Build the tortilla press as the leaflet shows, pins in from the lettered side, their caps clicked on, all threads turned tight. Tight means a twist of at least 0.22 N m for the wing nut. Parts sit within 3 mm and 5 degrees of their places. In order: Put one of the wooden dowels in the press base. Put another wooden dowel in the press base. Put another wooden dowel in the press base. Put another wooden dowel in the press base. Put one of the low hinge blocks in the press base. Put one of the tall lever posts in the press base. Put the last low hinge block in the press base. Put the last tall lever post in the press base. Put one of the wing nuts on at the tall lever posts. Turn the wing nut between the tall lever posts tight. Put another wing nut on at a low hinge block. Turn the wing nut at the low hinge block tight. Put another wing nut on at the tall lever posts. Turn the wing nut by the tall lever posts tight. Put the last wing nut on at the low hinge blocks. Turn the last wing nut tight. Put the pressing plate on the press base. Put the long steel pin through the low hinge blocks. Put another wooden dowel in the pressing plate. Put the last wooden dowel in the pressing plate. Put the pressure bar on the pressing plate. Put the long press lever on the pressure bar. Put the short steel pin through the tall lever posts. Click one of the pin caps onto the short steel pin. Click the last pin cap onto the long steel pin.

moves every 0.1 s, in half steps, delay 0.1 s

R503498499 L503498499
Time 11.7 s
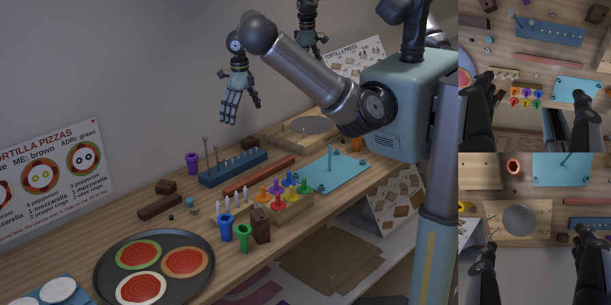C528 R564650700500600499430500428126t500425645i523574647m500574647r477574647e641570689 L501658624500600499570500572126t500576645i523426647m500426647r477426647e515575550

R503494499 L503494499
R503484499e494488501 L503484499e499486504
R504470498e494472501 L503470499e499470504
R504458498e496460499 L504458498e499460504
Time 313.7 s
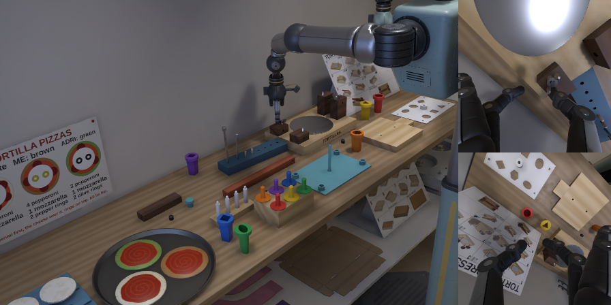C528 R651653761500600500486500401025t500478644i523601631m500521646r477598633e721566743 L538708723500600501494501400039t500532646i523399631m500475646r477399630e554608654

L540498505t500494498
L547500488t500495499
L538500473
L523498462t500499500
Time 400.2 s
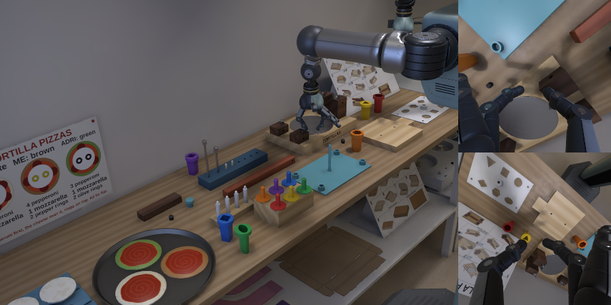C528 R663652733500600500486500401025t500478644i523601631m500521646r477598633e733567715 L566707687502600500400502506030t500522644i523397629m500475646r477398630e558602621

L473500523t500504501
L486500532t500505501
L501500534t500506501
L519500530
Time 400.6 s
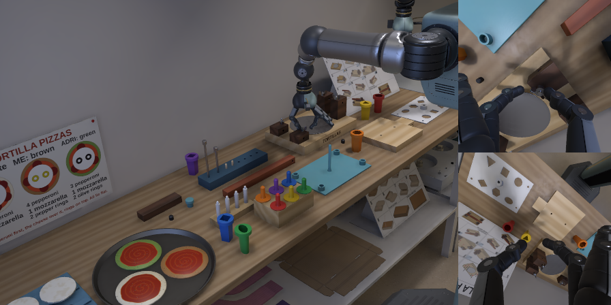C528 R663653733500600500486500401025t500478644i523601631m500521646r477598633e733567715 L562707693502600500400502505034t500526645i523397629m500475646r477398630e564604626

L533498520t500503500
L538498504
L537498491t500498500e503494499
L525498488
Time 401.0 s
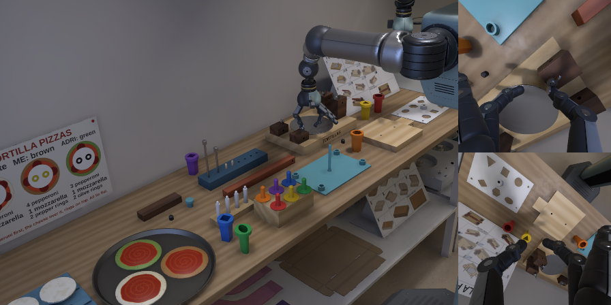C528 R663653734500600500486500401025t500478644i523601631m500521646r477598633e733567715 L569708696502600500400502506040t500532646i523397629m500475646r477398630e566604628

Lt500494499
Lt500493499
Lt500493499
Lt500493499
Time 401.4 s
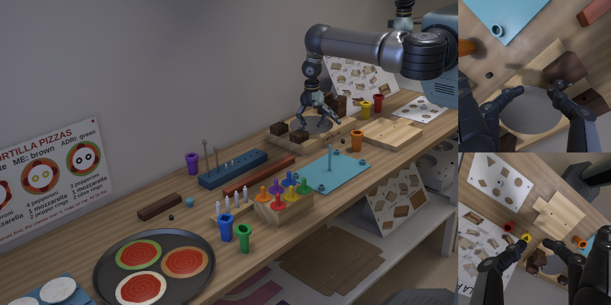C528 R663653734500600500486500401025t500478644i523601631m500521646r477598633e733567715 L570708696502600500400502506037t500529645i523397629m500475646r477398630e566603627

hold
L506498485t500494499
L510498471
L504498462
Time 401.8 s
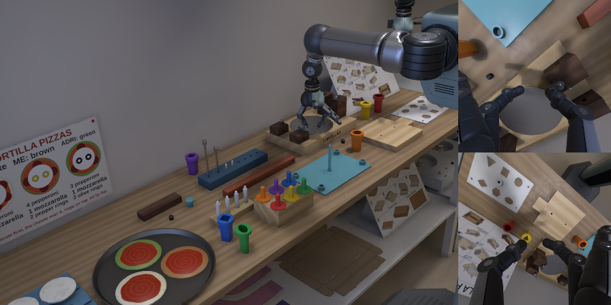C528 R663653734500600500486500401025t500478644i523601631m500521646r477598633e733567715 L571707693502600500400502506033t500525645i523397629m500475646r477398630e564603626

L492500458t500497499
L477500465
L466500479t500501500
L462500496t500503500
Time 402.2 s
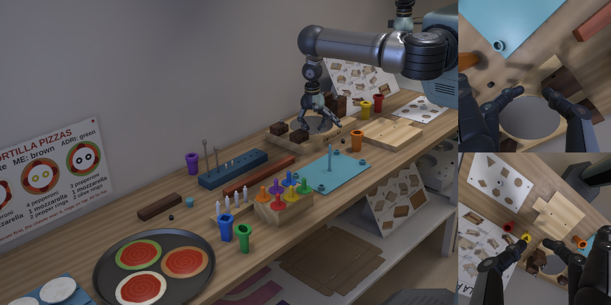C528 R663653733500600500486500401025t500478644i523601631m500521646r477598633e733567715 L567707688502600500400502506028t500521644i523397629m500475646r477398630e559602621

L464500510t500505501
L474500524t500507501
L488498533t500508502
L506498533t500508502
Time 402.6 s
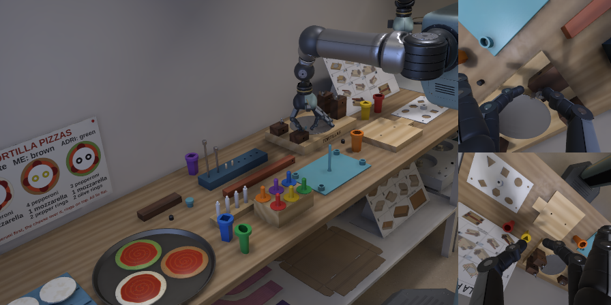C528 R663653733500600500486500401025t500478644i523601631m500521646r477598633e733567715 L562708692502600500400502505032t500524644i523397629m500475646r477398630e562603624

L524500528
L535500516t500503501
L539498502
L536498486t500498500
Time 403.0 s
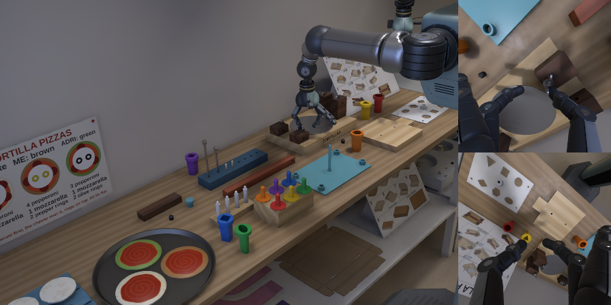C528 R663653734500600500486500401025t500478644i523601631m500521646r477598633e733567715 L568708696502600500400502506041t500533646i523397629m500475646r477398630e566604628

L529498471t500496499
L516500458t500493499
L499502448t500493499
L480502455t500495499
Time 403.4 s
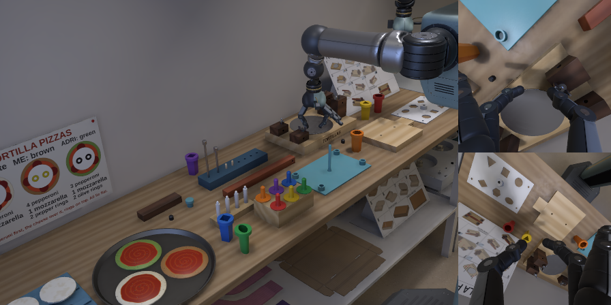C528 R663653734500600500486500401025t500478644i523601631m500521646r477598633e733567715 L571708691502600500400502507035t500528645i523397629m500475646r477398630e561603623

L467500470
L462500489
L464502507
L474502521t500503501
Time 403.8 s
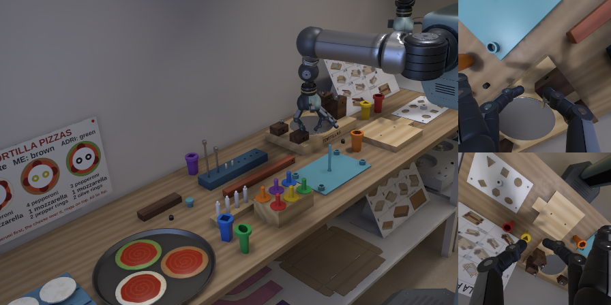C528 R663653733500600500486500401025t500478644i523601631m500521646r477598633e733567715 L564708688502600500400502506031t500523644i523397629m500475646r477398630e559603621

L486500532t500504501
L502498533t500505501
L519498530
L521498522
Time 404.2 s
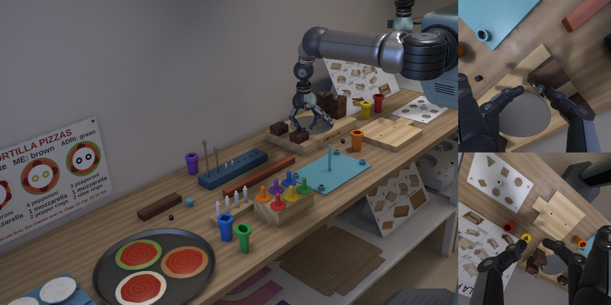C528 R663653733500600500486500401025t500478644i523601631m500521646r477598633e733567715 L563708695502600500400502505036t500528645i523397629m500475646r477398630e565605627

hold
L502496497t500499500
L493496486t500498500
L485496480t500497500e488494492
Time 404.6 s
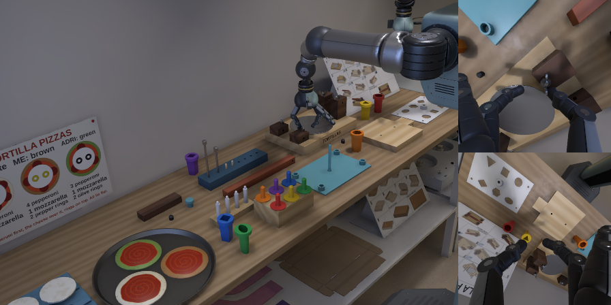C528 R663653734500600500486500401025t500478644i523601631m500521646r477598633e733567715 L564708696502600500400502506037t500529645i523397629m500475646r477398630e566605627

L479498478e490492491
L481498482
L489498488
L494498491
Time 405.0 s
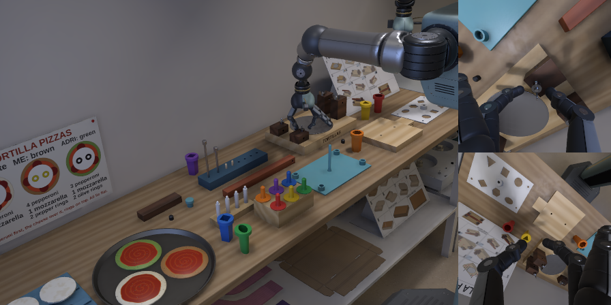C528 R663653733500600500486500401025t500478644i523601631m500521646r477598633e733567715 L560708693502600500400502506035t500527645i523397629m500475646r477398630e563603625

hold
hold
hold
L498498492500506500500t500496500m500503501
L497498491500514500500t500494500m500506501
